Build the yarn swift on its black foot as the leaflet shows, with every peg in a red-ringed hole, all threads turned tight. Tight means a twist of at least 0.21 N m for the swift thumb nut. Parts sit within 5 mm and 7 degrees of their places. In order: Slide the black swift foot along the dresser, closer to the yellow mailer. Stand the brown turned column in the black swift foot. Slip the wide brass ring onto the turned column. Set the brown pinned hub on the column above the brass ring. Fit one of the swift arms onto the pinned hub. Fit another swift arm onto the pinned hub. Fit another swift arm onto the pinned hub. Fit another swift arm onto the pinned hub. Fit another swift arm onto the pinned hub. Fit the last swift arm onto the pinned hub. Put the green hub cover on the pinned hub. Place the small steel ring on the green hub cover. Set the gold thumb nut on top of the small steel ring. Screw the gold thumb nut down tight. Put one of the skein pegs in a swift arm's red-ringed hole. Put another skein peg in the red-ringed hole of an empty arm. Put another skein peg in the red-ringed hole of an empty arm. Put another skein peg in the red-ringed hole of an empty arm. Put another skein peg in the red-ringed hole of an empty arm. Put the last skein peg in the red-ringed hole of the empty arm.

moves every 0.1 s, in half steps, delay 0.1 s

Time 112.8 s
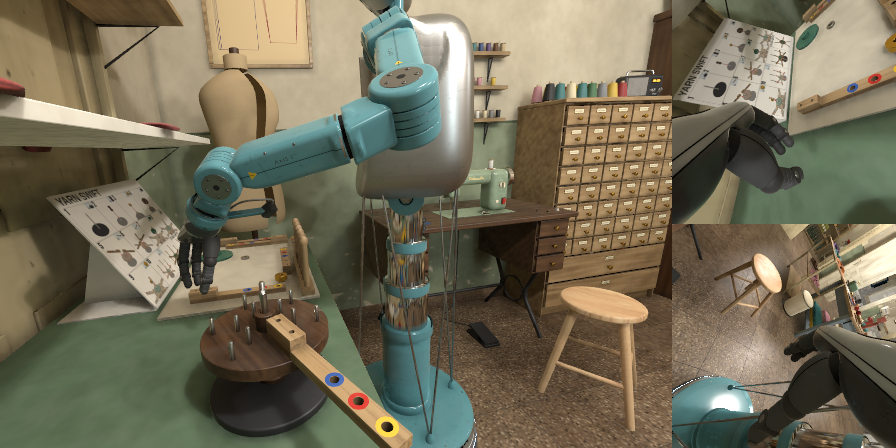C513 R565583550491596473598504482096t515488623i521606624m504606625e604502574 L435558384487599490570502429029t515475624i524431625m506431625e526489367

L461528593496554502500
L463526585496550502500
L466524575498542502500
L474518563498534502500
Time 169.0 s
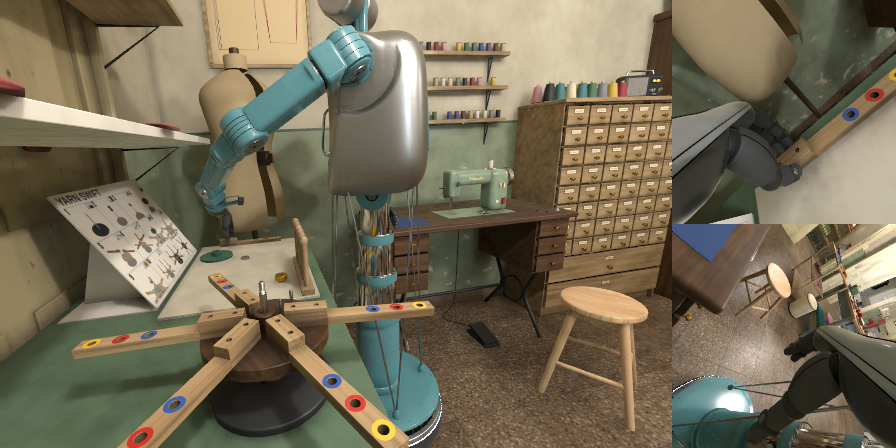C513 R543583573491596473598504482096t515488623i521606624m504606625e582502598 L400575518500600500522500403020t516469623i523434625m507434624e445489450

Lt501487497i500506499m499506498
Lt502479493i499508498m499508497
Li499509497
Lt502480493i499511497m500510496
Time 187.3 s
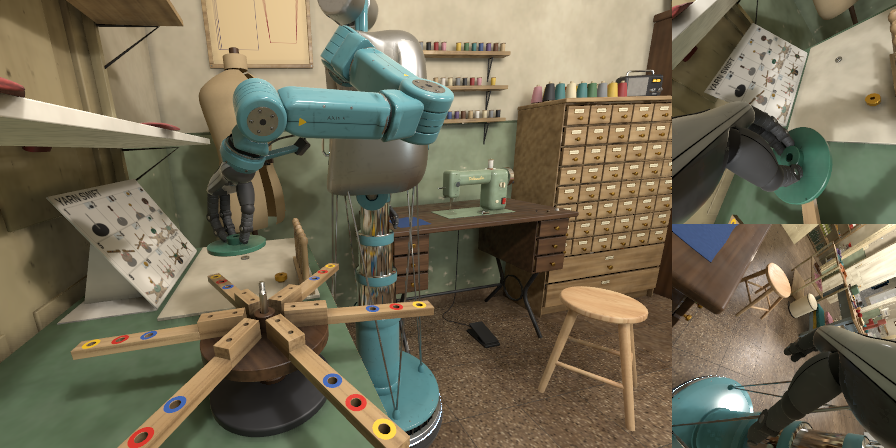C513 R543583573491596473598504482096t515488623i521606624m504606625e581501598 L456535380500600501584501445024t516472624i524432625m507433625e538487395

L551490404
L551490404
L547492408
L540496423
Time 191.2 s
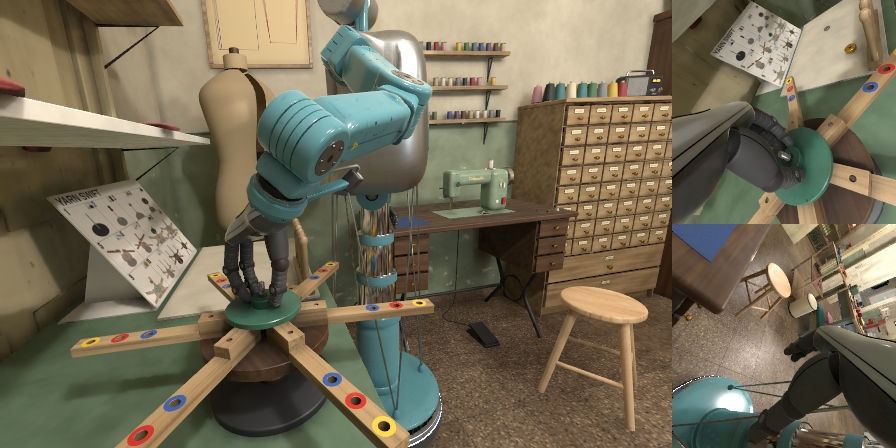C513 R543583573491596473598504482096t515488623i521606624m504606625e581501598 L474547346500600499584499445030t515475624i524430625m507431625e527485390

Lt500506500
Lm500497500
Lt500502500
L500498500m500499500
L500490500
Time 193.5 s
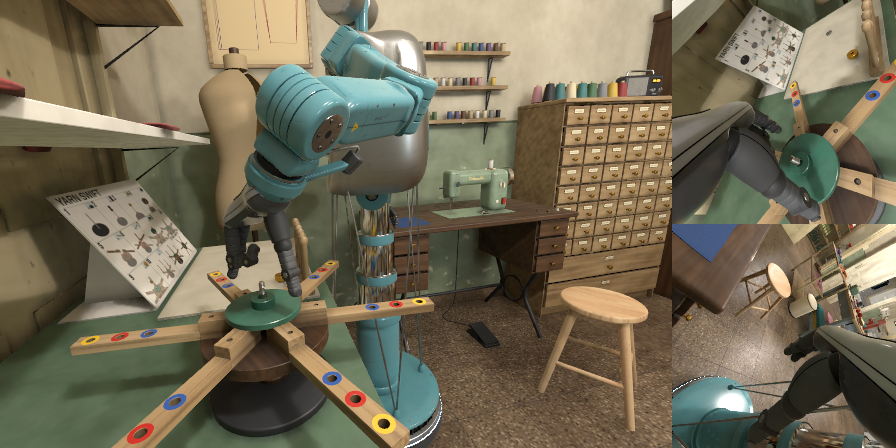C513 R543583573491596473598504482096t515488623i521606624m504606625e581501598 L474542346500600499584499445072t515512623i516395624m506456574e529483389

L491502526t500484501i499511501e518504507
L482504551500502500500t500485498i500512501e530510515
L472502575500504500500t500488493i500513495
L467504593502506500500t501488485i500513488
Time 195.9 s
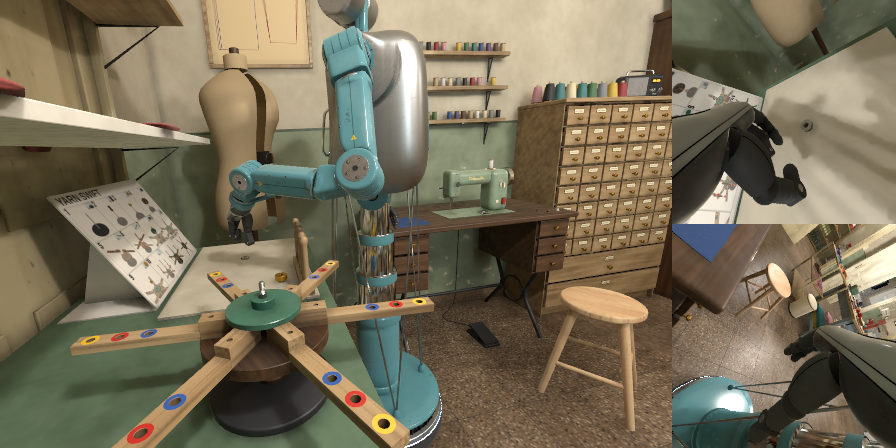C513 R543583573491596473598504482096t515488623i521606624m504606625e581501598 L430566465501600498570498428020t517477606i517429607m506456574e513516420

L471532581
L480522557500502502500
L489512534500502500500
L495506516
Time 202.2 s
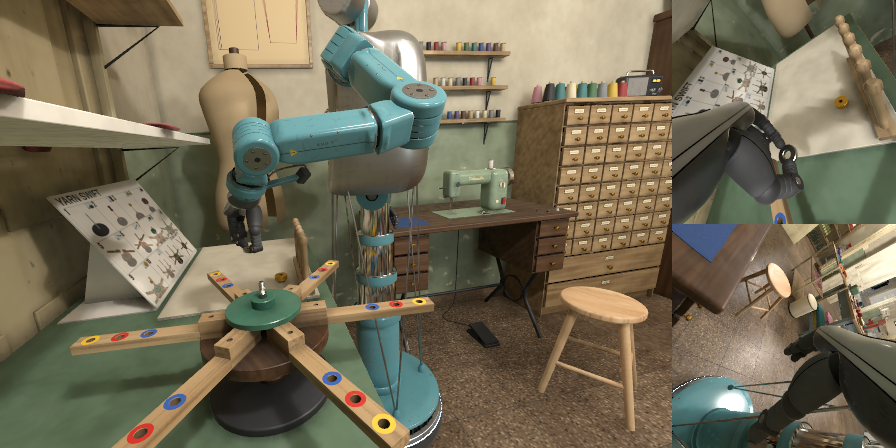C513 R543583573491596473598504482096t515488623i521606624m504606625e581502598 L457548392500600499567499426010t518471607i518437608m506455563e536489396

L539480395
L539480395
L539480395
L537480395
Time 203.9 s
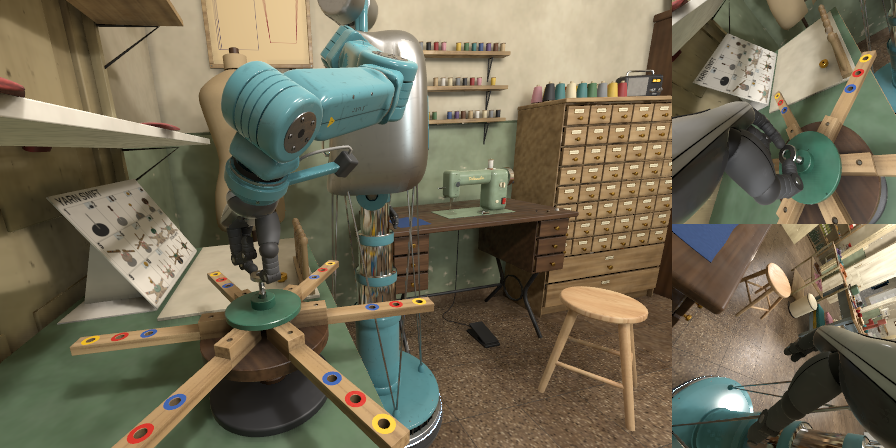C513 R543583573491596473598504482096t515488623i521606624m504606625e582502598 L473542346501600498567498426010t517471607i518436608m506455563e520478385

L498510500
L498510500
L500510500500500498500
L502510500
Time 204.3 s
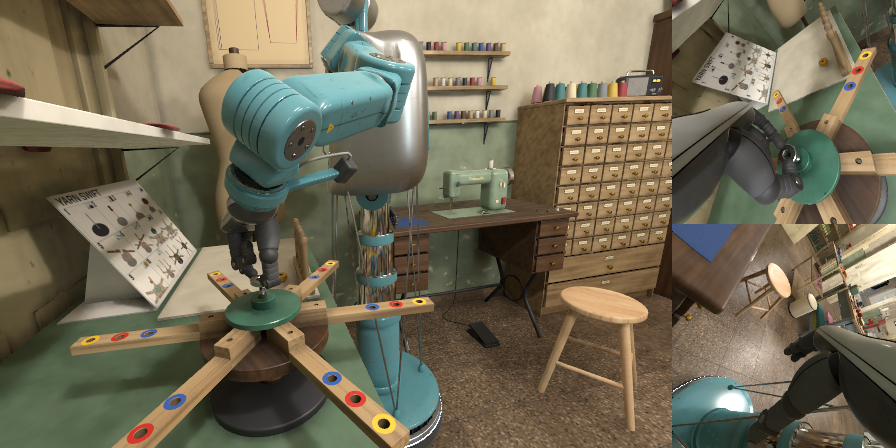C513 R543583573491596473598504482096t515488623i521606624m504606625e582502598 L473544346501600498567498426010t517471607i518436608m506455563e519479385

L500506500
hold
hold
hold
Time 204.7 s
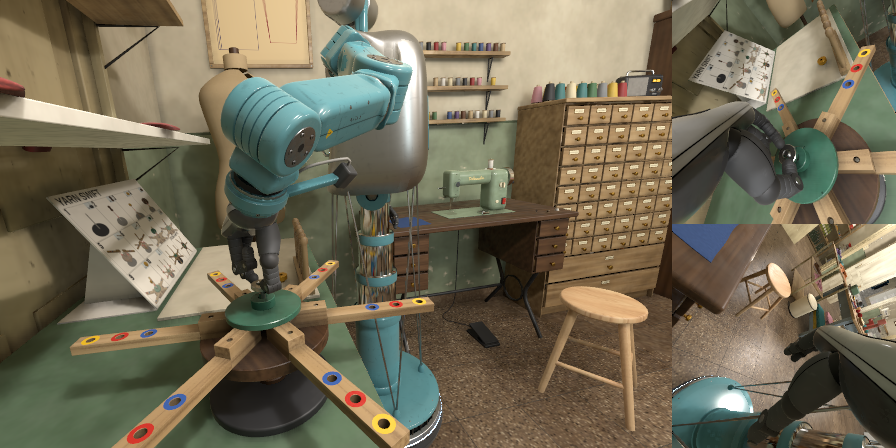C513 R543583573491596473598504482096t515488623i521606624m504606625e582502598 L473545346502600498567498426010t517471607i518436608m506455563e518479385

L500506500
L500510500
L500512500
L500512500
L500512500500500502500
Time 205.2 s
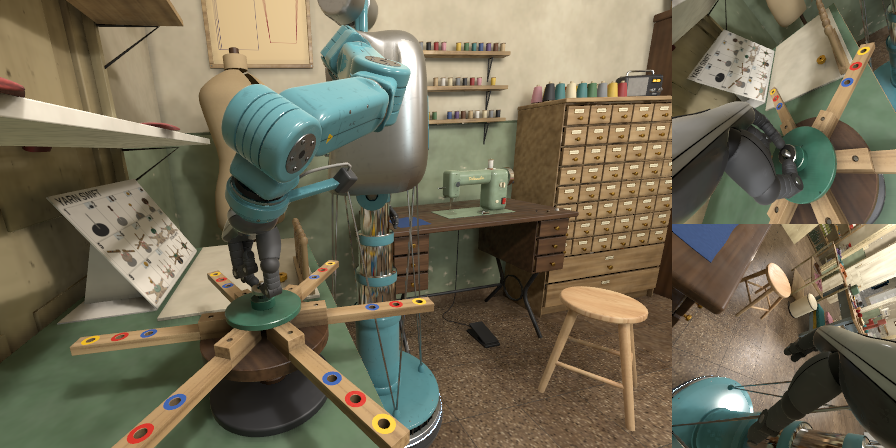C513 R543583573491596473598504482096t515488623i521606624m504606625e582502598 L473547346502600498567498426010t517471607i518436608m506455563e517480385

L500512500t499495498i501505498
Lt500498499i500502499
Lt500501500i500499500
Lt500502500i500499500
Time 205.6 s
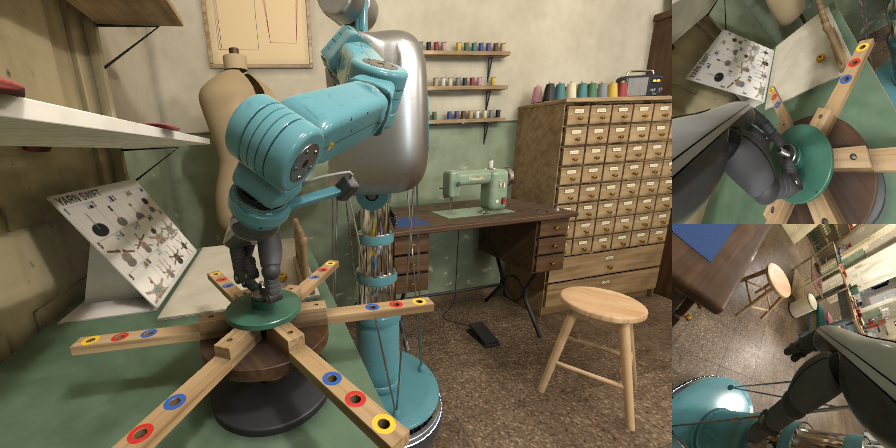C513 R543583573491596473598504482096t515488623i521606624m504606625e582502598 L473549346501600498567498426010t517471606i518436608m506455563e517481385

Lt500503501i500498500
Lt500503501i500497500
Lt499506501i499494500m500500502
Lt499504500m500501506
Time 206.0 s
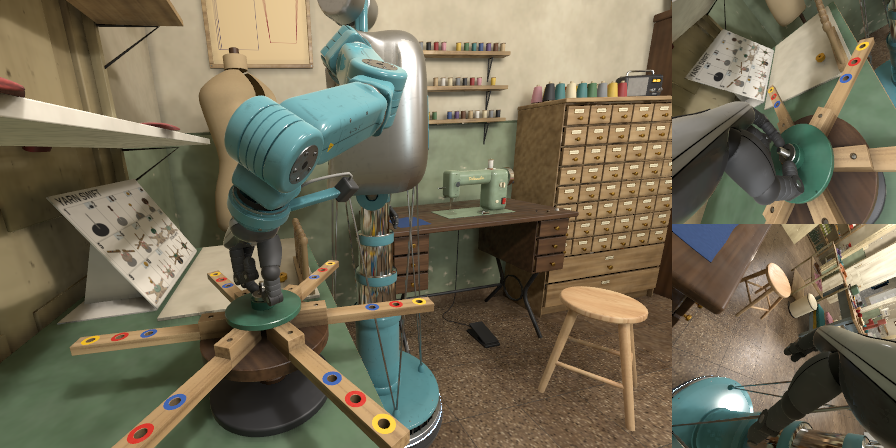C513 R543583573491596473598504482096t515488623i521606624m504606625e581502598 L473549346501600498567498426014t517473607i518434608m506455563e516481385

Lt500503499
Lm500500506
L500498500m500500506
L500490500m500500505
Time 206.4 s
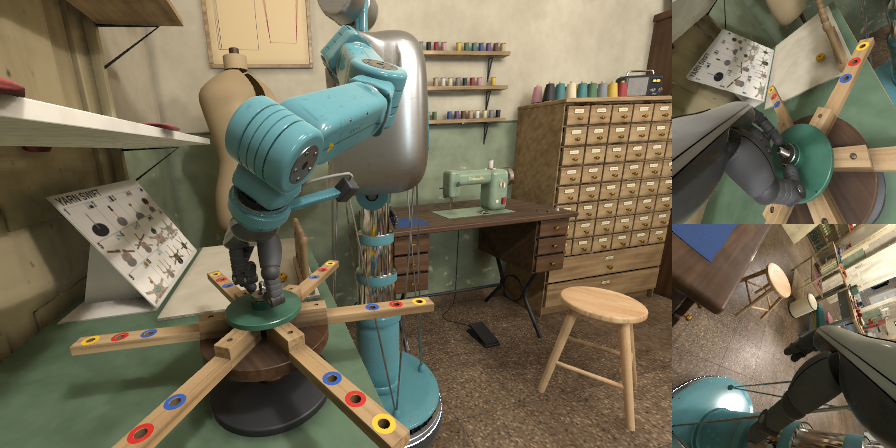C513 R543583573491596473598504482096t515488623i521606624m504606625e582502598 L473549346501600498567498426020t517478606i517429608m506456569e516481385

L500480500
L502474500
L502476500m500500501
L500486500
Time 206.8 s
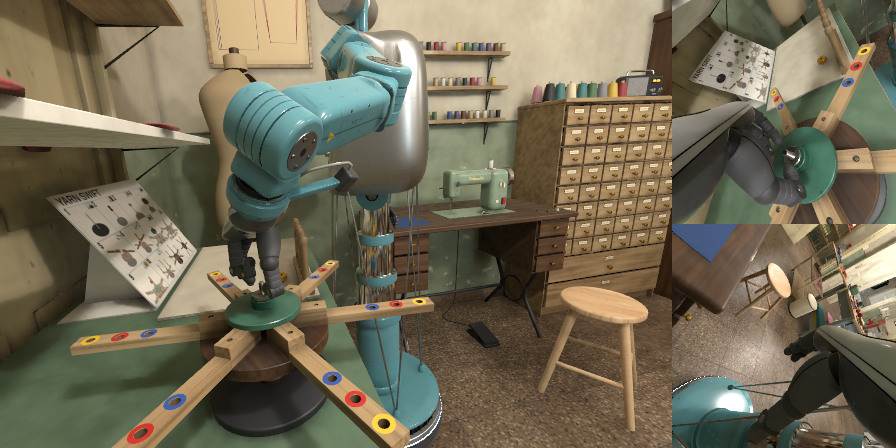C513 R543583573491596473598504482096t515488623i521606624m504606625e582502598 L473545346501600498567498426020t517478606i517429608m506456574e518480385

hold
hold
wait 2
Lt500502504i500496505m500500504
Lt501510513i501485514m499495522
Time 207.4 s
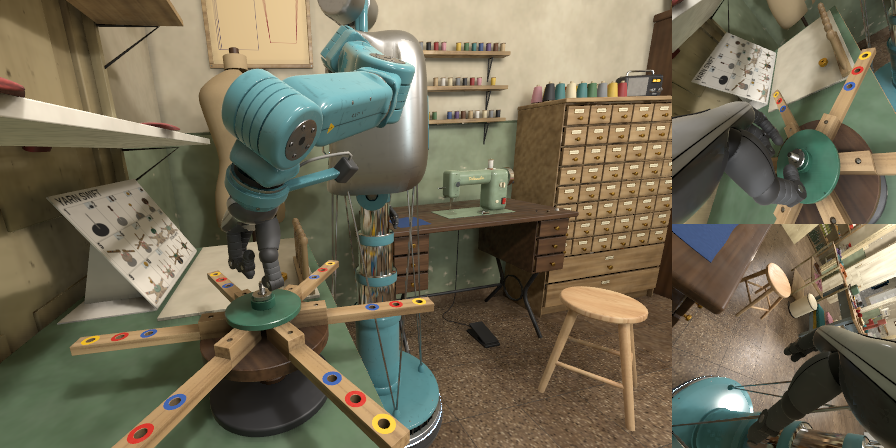C513 R543583573491596473598504482096t515488623i521606624m504606625e582502598 L473544346501600498567498426021t517478606i517429608m506456574e519479385

Lt501522517i504474516m499472543
Lt500530512i506472509m500448543
Lt500524504i505485503m501448527
Lt498513499i504495500m502463508
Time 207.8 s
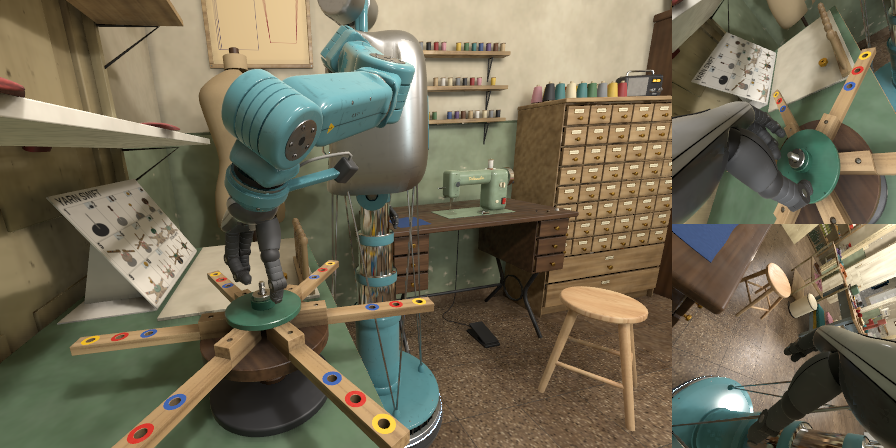C513 R543583573491596473598504482096t515488623i521606624m504606625e582502598 L473544346501600498567498426067t518499624i520402625m505432617e519479385

Lt498505499i502498500m501482501
hold
hold
Li500499500
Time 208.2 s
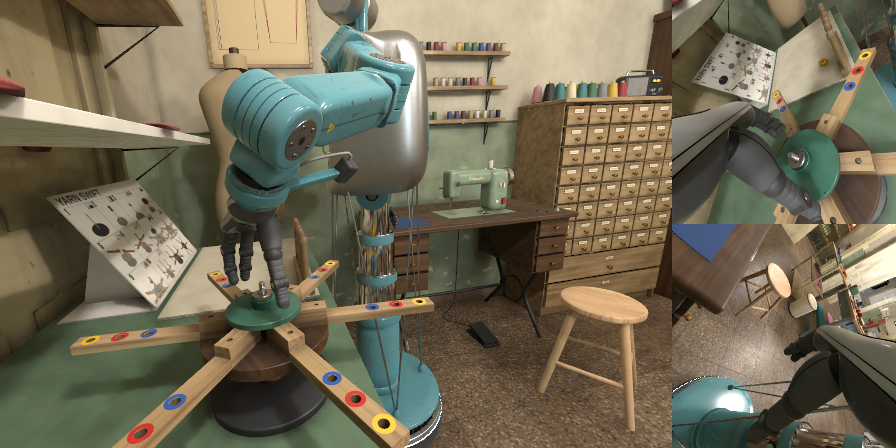C513 R543583573491596473598504482096t515488623i521606624m504606625e582502598 L473544346501600498567498426096t515513623i524395624m506394626e519479385

R500494500e495490518 L500494500
R500480500e485472544 L500480500e500492504
R498464500e478454559 L500462500e498488508
R498452500e476444559 L500450502e498480508
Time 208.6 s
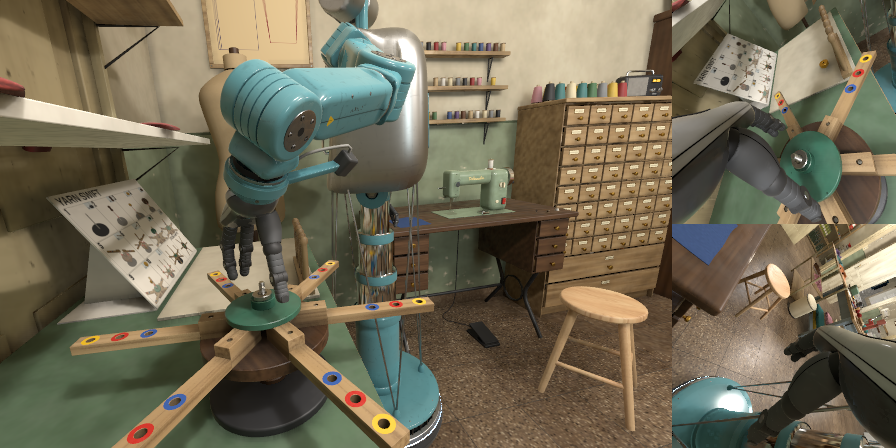C513 R543579573491596473598504482096t515488623i521606624m504606625e579496605 L473539346501600498567498426096t515513623i524395625m506394626e519478386

R500450500e478442549 L500450500e498472506
R500454500e481446537 L500456500e496470504
R500458500e481448531 L500458500e496470504
R500458502e481450529 L500458500e494468504
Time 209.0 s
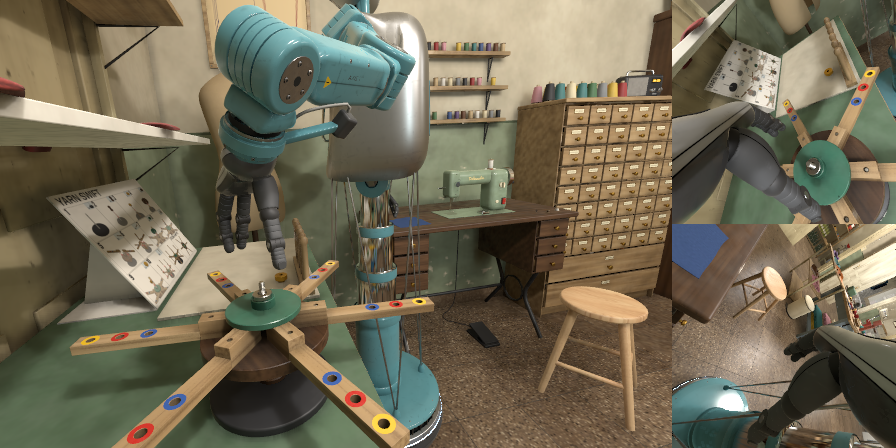C513 R543570572491596473598504482096t515488623i521606624m504606625e576487612 L473530346501600498567498426096t515513623i524395625m506394626e519473387

R500464502e479450527 L500464500e492468504
R500476500e475458523 L500476500e488474504
R500490500e481476519 Le492488504
Re490492510
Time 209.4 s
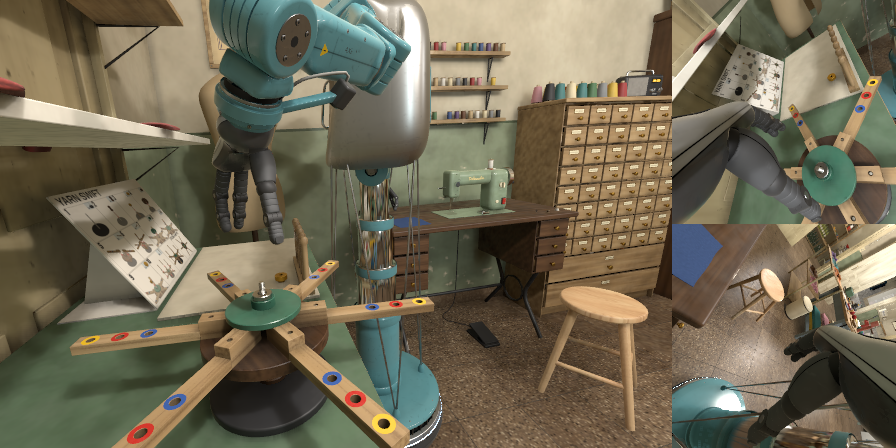C513 R543564573491596473598504482096t515488623i521606624m504606625e571477618 L473524346501600498567498426096t515513623i524395625m506394626e517466388

L500500500
hold
hold
hold
B496505504
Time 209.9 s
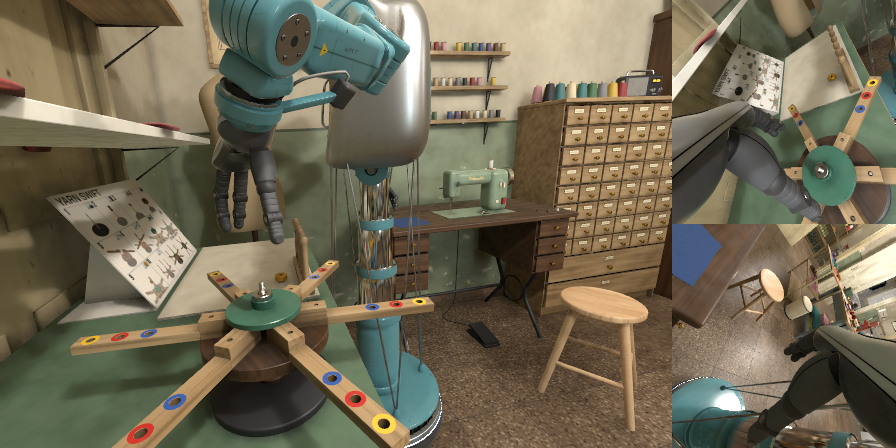C513 R543564573491596473598504482096t515488623i521606624m504606625e570476619 L473524346501600498567498426096t515513623i524395625m506394626e517466388

B487515514
B477525524
B469534533
B464540538
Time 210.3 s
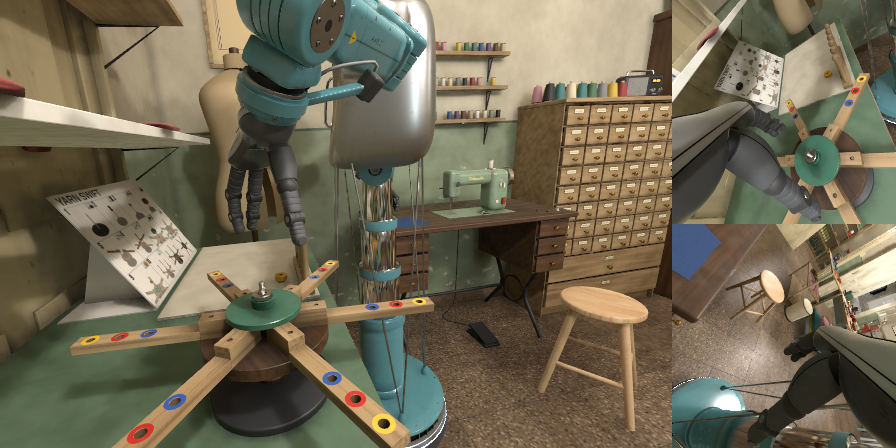C513 R544564565493596472599504488096t515488623i521606624m504606625e569476610 L487524334501600498571498429096t515513623i524395625m506394626e532466375

B462542540
B464540538
B469534533
R500500502 B476526526
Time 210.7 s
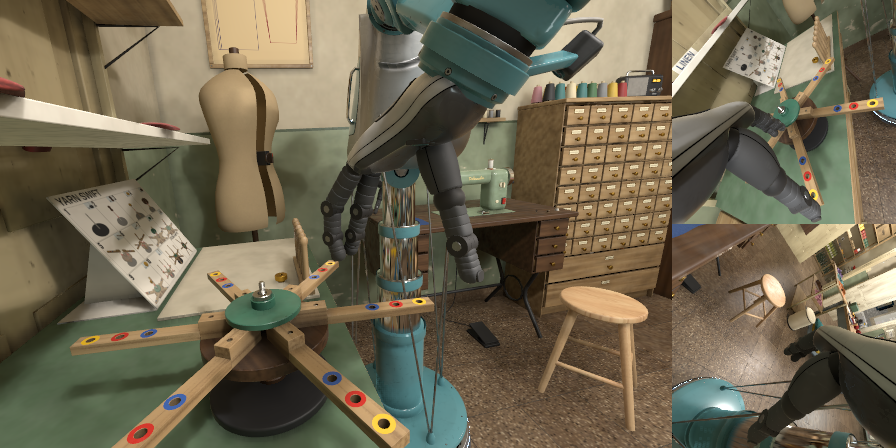C513 R551563544496596472600504500096t515488623i521606624m504606625e569477593 L521524309501600499579498438096t515513623i524395625m506394626e560466356

B486516516
hold
hold
hold
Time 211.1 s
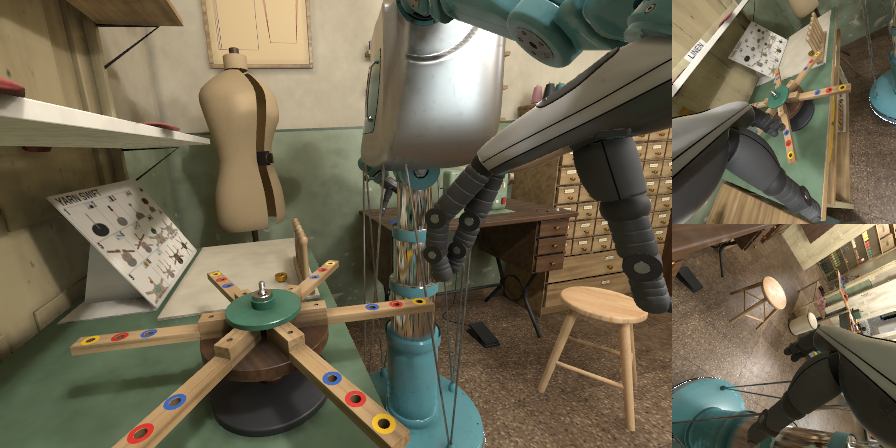C513 R554563538497596472600504504096t515488623i521606624m504606625e570476590 L534524302501600499581499442096t515513623i524395625m506394626e567466352

hold
hold
hold
hold
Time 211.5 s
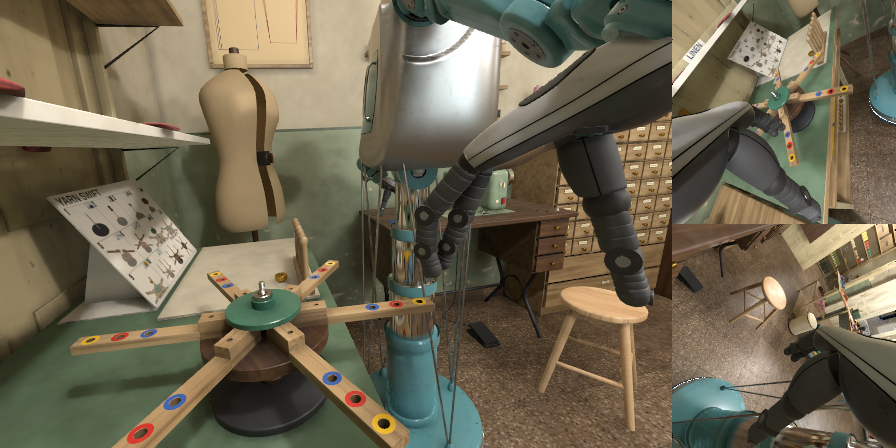C513 R553563539497596472600504503096t515488623i521606624m504606625e570476590 L533524302501600499581498441096t515513623i524395625m506394626e566466353

L492500510500502500500t500499501i500501501m500501500
L483502519t500494502i500507501m500507500
L469506533500506500500t500488502i500512501m500512500
L453508548500510500500t500487501i500512500m500511500
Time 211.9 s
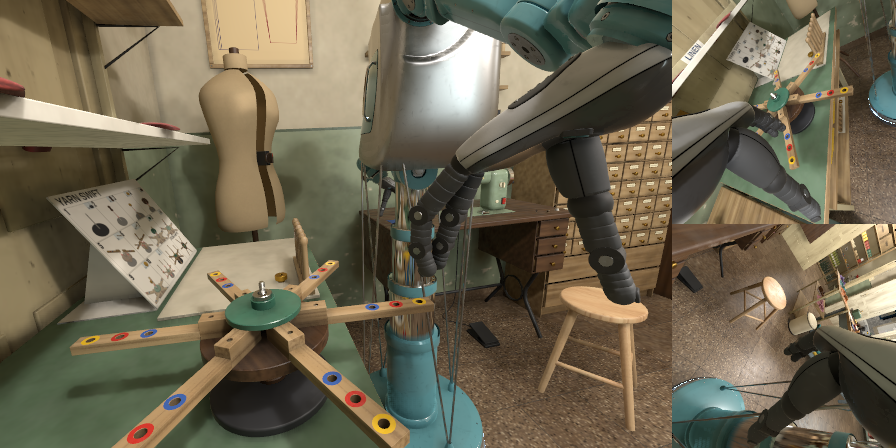C513 R553563539497596472600504503096t515488623i521606624m504606625e570476590 L530524305501600498580498440095t515509624i523401626m506398626e568469355

L438512564500512500500t500489500i500510500m500511500
L428514574502512502500i500510500m500512500
L426514578502514502500i500511500m500512500
L424512578502514502500t499498498i500510500m500512500
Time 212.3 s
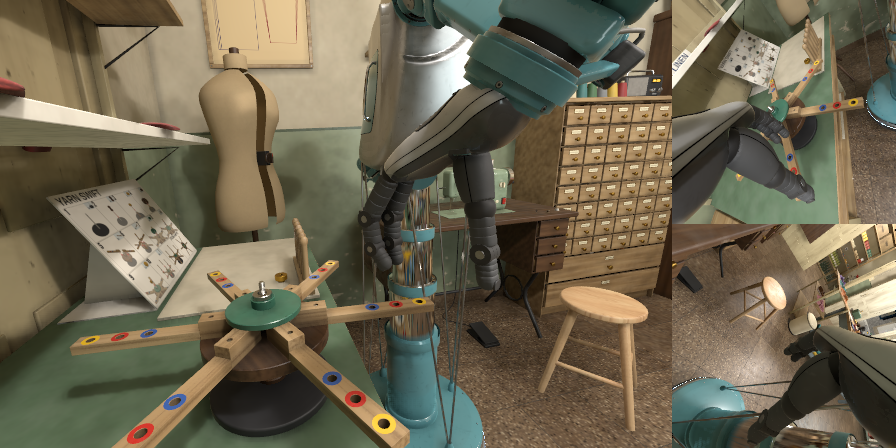C513 R553564539497596472600504503096t515488623i521606624m504606625e570476590 L519526317501600498576498434069t516496626i523413626m506411626e568475360

L424512578502514502500t499493500i500505500m500511500
L424514578500514502500t500489500i500505500m500505500
L426514578500514500500t500489500m500504500
L429516580502514500500t500491500
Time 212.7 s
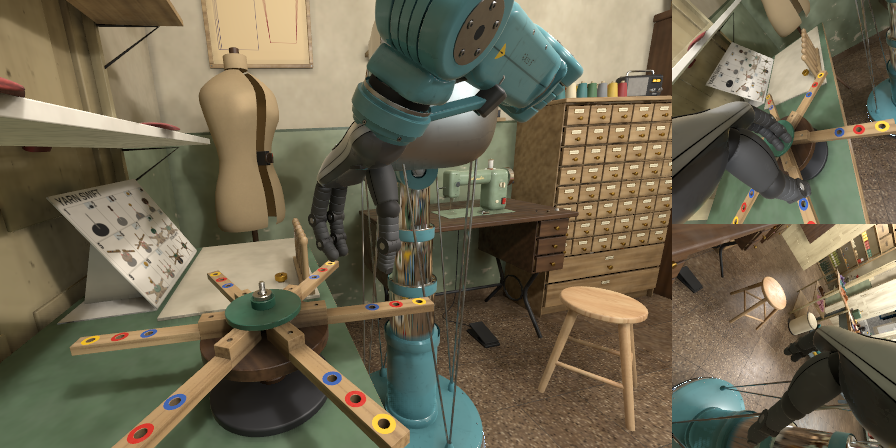C513 R553563539497596472600504503096t515488623i521606624m504606625e570476590 L503529334501600498568498427052t515490625i523422626m506424626e565482364

L431518582502514502500t500499499i500504499m500503499
L435520586502514502500t500499500i500501500m500500499
L441524588502516502500t500498500
L445528590500516502500m500499500
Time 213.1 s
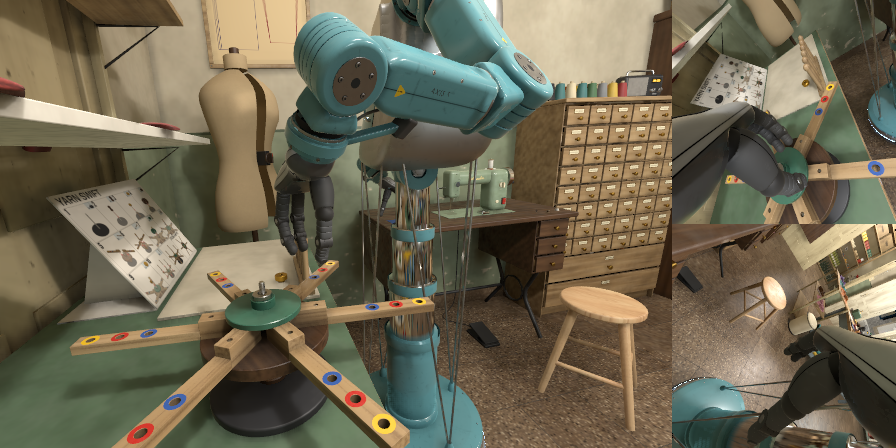C513 R553563539497596472600504503096t515488623i521606624m504606625e570476590 L489533351501600499560498420042t515483624i523427625m506427625e559487368

L451532592500514500500
L455532593502514500500
L463536595502514502500
L467540595500514502500
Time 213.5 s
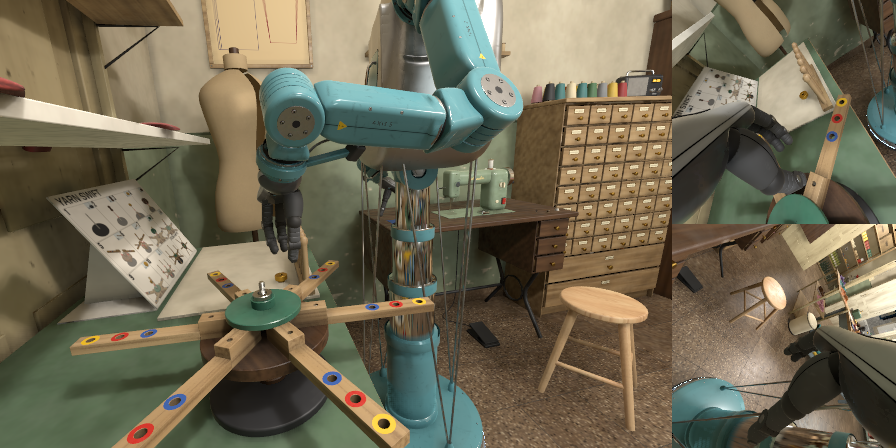C513 R553563539497596472600504503096t515488623i521606624m504606625e570476590 L477540373501600499550499413040t515481625i523426626m506426625e551493375

L471542595500514500500e475526545
L475542597502514500500
L477544597502514502500
L477544597500514502500
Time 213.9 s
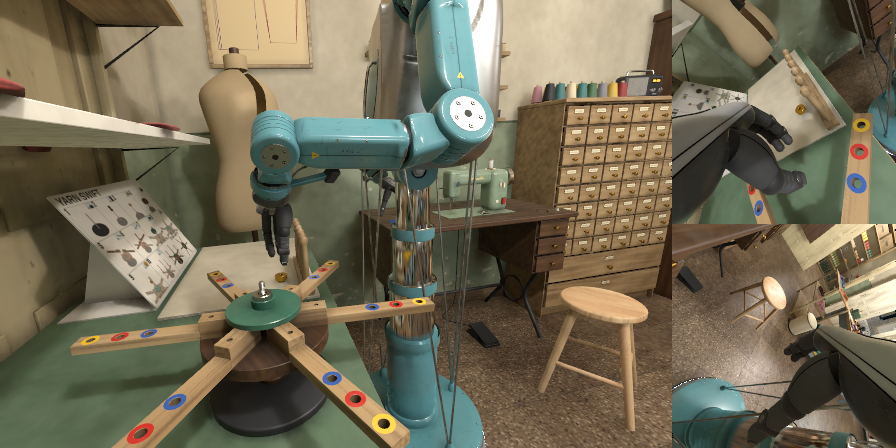C513 R553564539497596472600504503096t515488623i521606624m504606625e570476590 L471548391501600499542499409040t515481625i523426626m506426625e547497382

L475544597500514500500
L475544597502514500500
L477542597502514502500
L477542595500514502500e464510555
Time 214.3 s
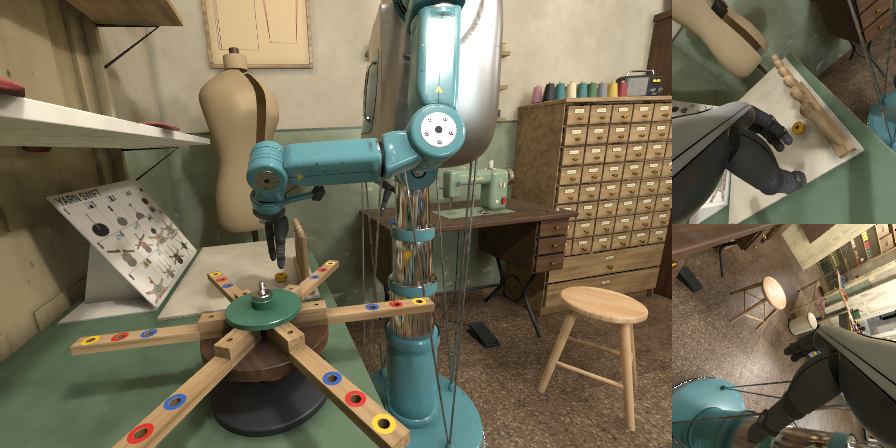C513 R553563539497596472600504503096t515488623i521606624m504606625e570476590 L466559414500600500531500405040t515481625i523426626m506426625e538501394

L479538585500514500500e461506545
L482530573500510500500e465500523
L488522548500506500500e476496505
L495514528502504500500e484496499
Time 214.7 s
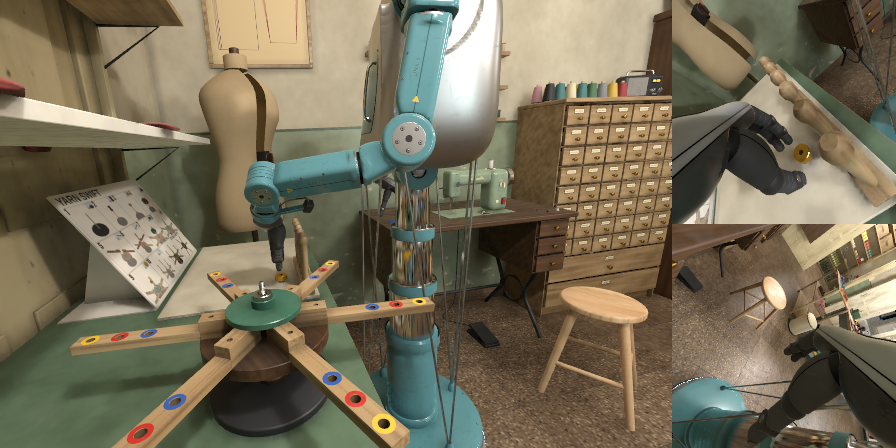C513 R553564539497596472600504503096t515488623i521606624m504606625e570476590 L462566430500600499523499403040t515481625i523426626m506426625e532501400

L498506512
L498502506
hold
L500500500
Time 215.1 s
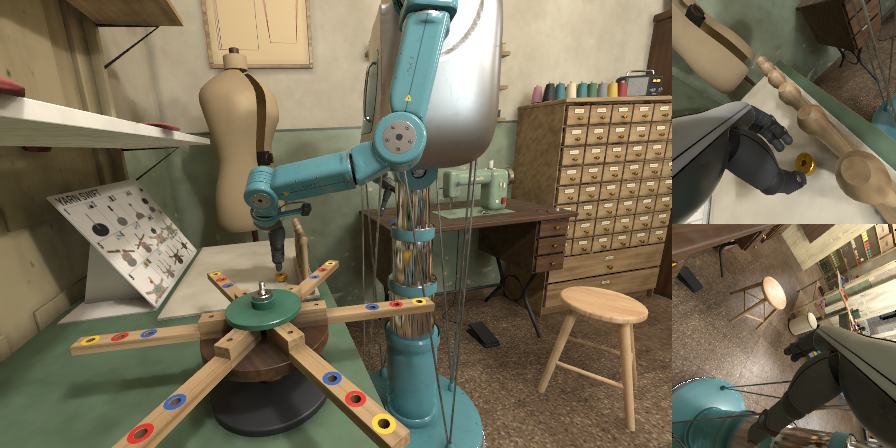C513 R553563539497596472600504503096t515488623i521606624m504606625e570476590 L461568434501600500521500402040t515481625i523426626m506426625e530501400

hold
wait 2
L502508500
L504518500
L504530500
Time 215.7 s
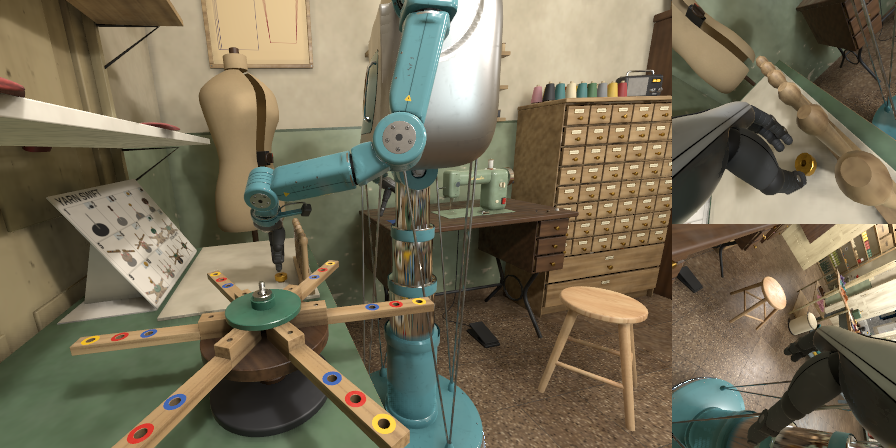C513 R553563539497596472600504503096t515488623i521606624m504606625e570476590 L461569434500600500521500402040t515481625i523426626m506426625e530501400

L504536500t500497500i500504500m500502501e492498500
L502532500498500502500t500495500m500504501e490496498
L500522498t500498500i500502500m500501500e492498500
L500512500t500493499i500504499m500503499
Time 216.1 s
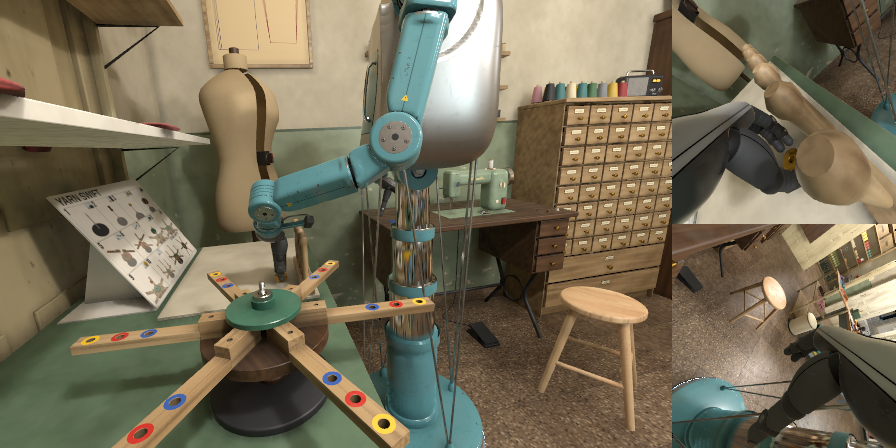C513 R553563539497596472600504503096t515488623i521606624m504606625e570476590 L462575434500600500521500402036t515479625i523429626m506427626e528500401

Lt500499500i500501500m500502500
Lm500502500
Lt500499500i500502500m500502500
Lt500495500i500506500m500505500
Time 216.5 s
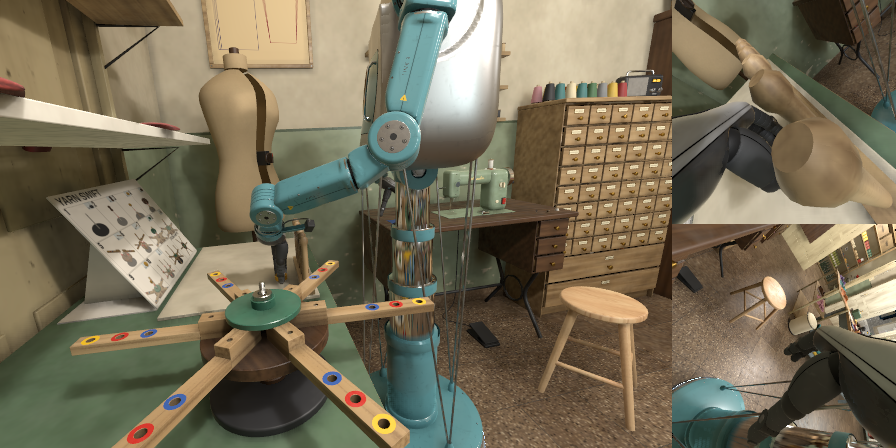C513 R553563539497596472600504503096t515488623i521606624m504606625e570476590 L462577434500600500521500402031t515476625i523430626m506430625e528500401

hold
Lt500501500i501500500m500505500
Lt500494499i500503499m500502499
Lt501488497i499505498m500504498
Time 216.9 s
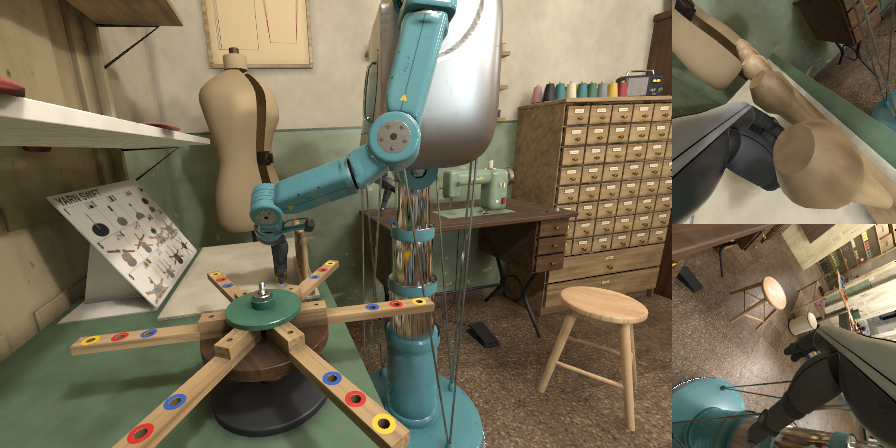C513 R553564539497596472600504503096t515488623i521606624m504606625e570476590 L462577434500600500521500402027t515475625i524433626m506434626e528500401

Lt501487497
Lt501490497
Lt500489497i499505499
Lm500505498
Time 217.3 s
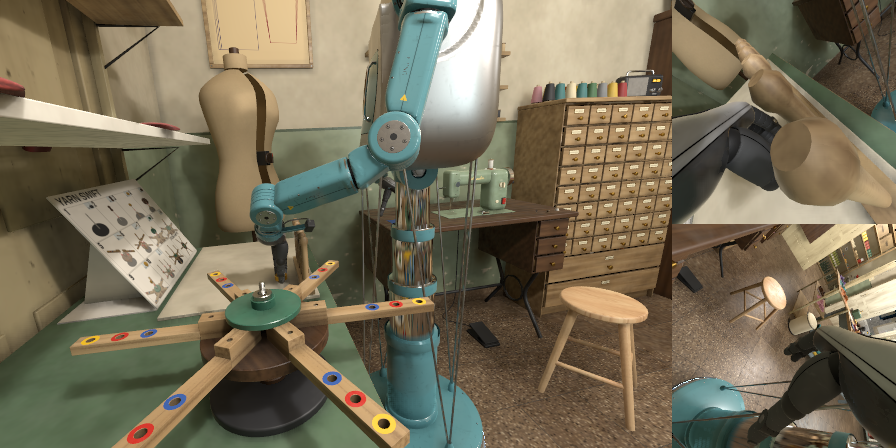C513 R553563539497596472600504503096t515488623i521606624m504606625e570476590 L462577434500600499521500402024t516473624i524434625m506433625e528500401

hold
hold
Lt501489497i499506498
hold
Lt501488497m500506498
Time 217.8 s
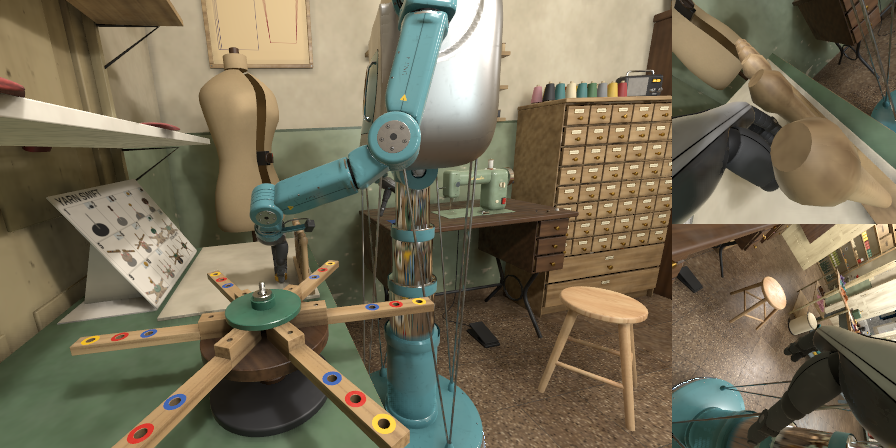C513 R553563539497596472600504503096t515488623i521606624m504606625e570476590 L462577434500600500521500402024t515472624i524434625m506433625e528500401

L498498500
hold
Lt501487497
Li500506499
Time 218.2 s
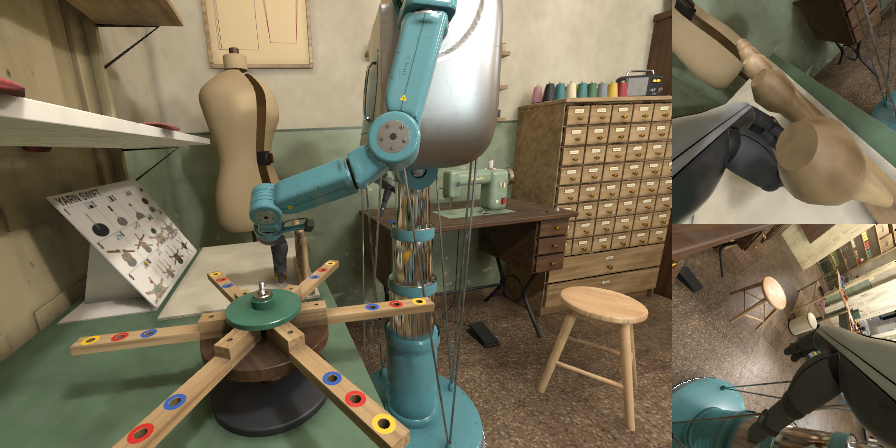C513 R553563539497596472600504503096t515488623i521606624m504606625e570476590 L462577434500600500521500402024t515472624i523434625m506433625e528500401

hold
L500494500t500486496i499507498m500507497
L500482500
L502472492500496500500
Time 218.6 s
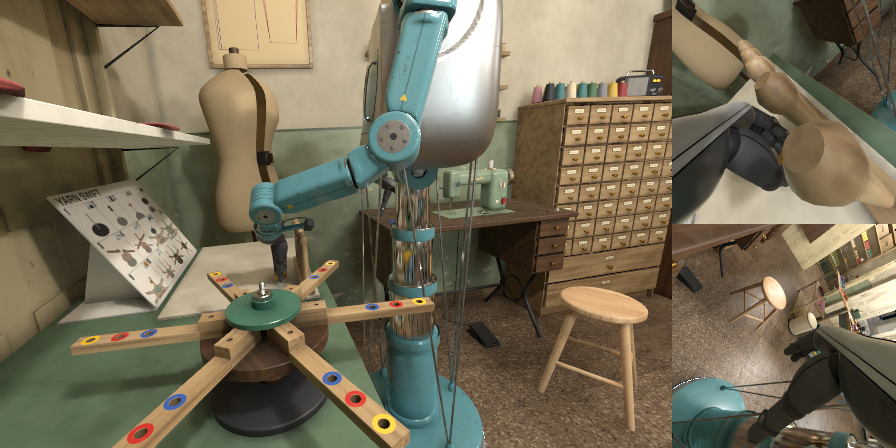C513 R553563539497596472600504503096t515488623i521606624m504606625e570476590 L462576434500600500521500402024t515472624i524434625m507433625e528500401

L503468480500488500500t501485496
L507468464500478500500
L508468448500468500500
L510466432502460500500
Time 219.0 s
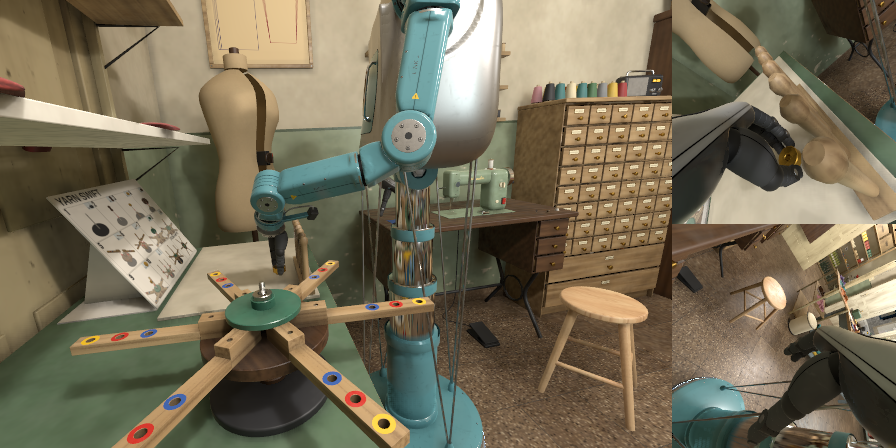C513 R553564539497596472600504503096t515488623i521606624m504606625e570476590 L463568427500600499536499407024t515472624i524434625m507433625e536501396

L513462418502452500500
L513458412500446500500e567496480
L513454408500444500500e564496488
L515454407500444500500e558496492
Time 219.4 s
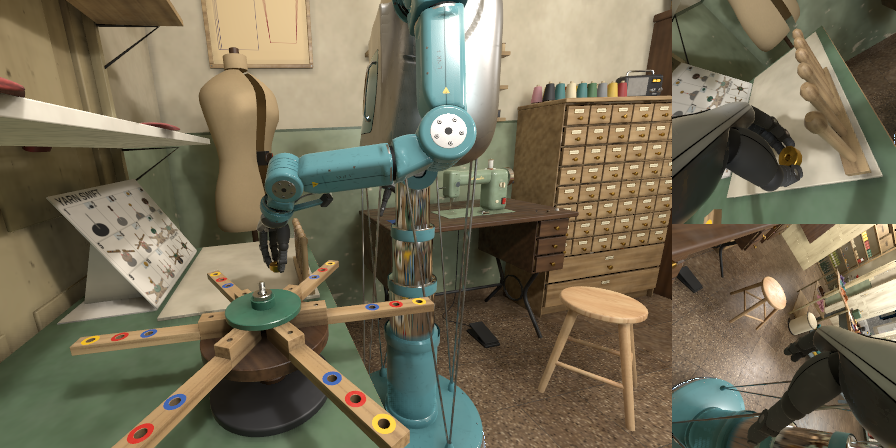C513 R553563539497596472600504503096t515488623i521606624m504606625e570476590 L465559409500600500568500426024t515472624i524434625m507433625e550500391

L515456405498444498500e550494494
L513456406498444498500e542494501
L513454406500444500500e534496505
L515454407500444500500
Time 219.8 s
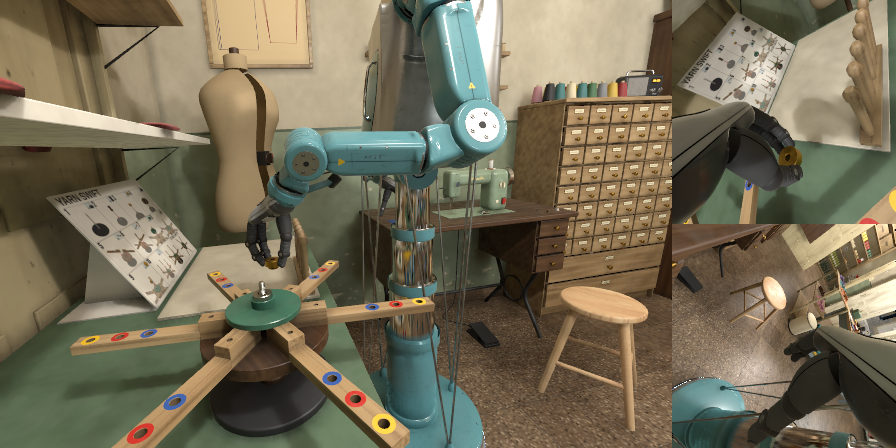C513 R553563539497596472600504503096t515488623i521606624m504606625e570476590 L468551391500600500589500455024t515472624i524434625m507433625e557499390

L515454407498444500500
L513454408498444500500
L513454408500444500500
L513456408500444500500
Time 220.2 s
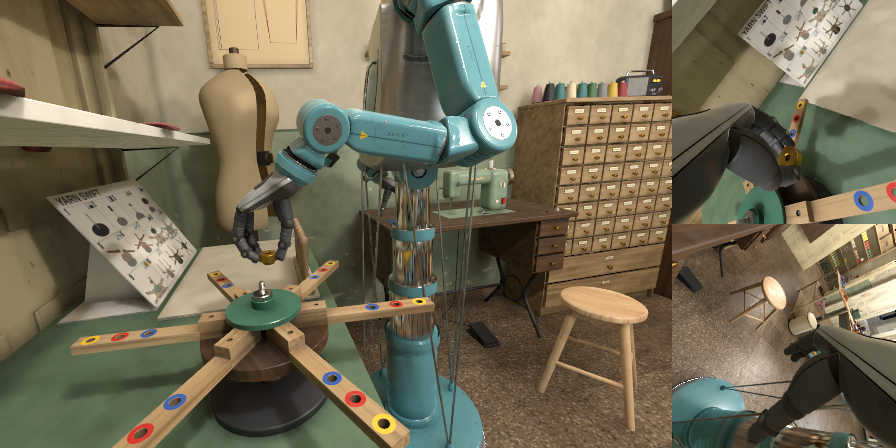C513 R553563539497596472600504503096t515488623i521606624m504606625e570476590 L471541371500600500600500495024t515472624i524434625m507433625e562499391

L513458412498446500500
L512462422498452498500e478506505
L508466434500460498500e474506501
L506484450500470500500
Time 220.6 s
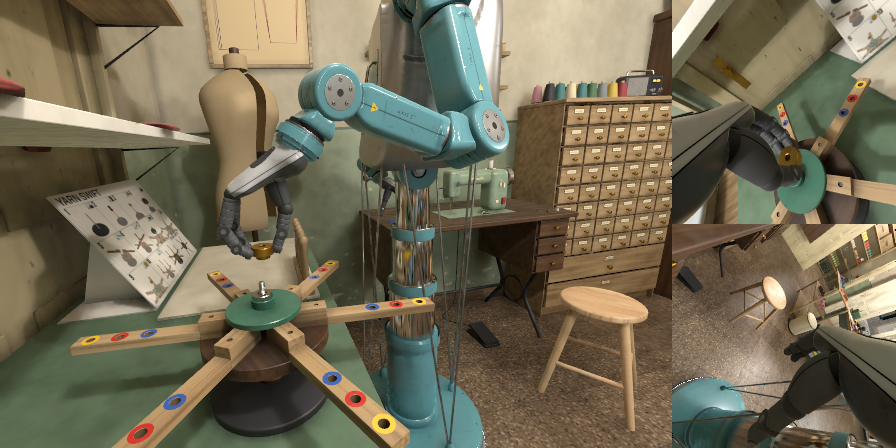C513 R553564539497596472600504503096t515488623i521606624m504606625e570476590 L474532353500600500595500532024t515472624i524434625m507433625e559499392

L505506464498480500500
L503522478498488500500
L502528492
L500522500
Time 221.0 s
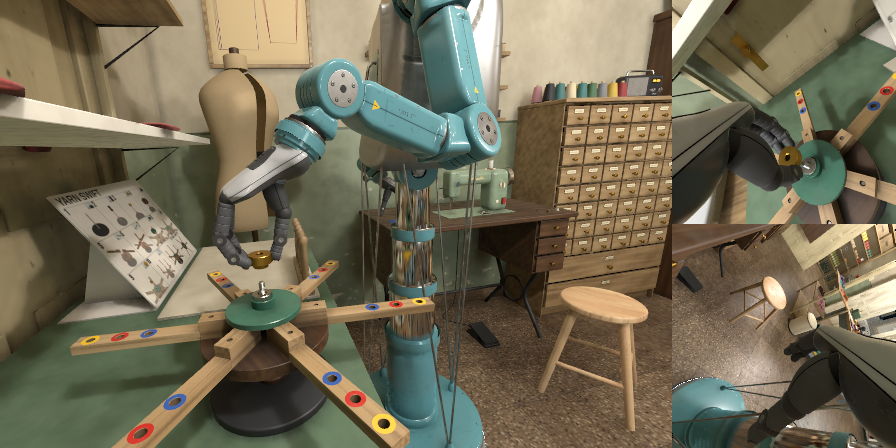C513 R553563539497596472600504503096t515488623i521606624m504606625e570476590 L475534346500600500589500545024t515472624i524434625m507433625e556500392

L500512502
hold
L500500500
hold
L500500500500498500500
hold
